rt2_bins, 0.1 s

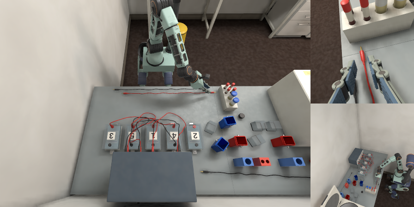R 369 368 53, -1 71 -71, 100 2 0, 27. Base. Camera 887 5 889, -44 0 -90, 0 100 0

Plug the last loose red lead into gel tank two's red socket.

0 128 131 126 128 128 128 205 128 128 128
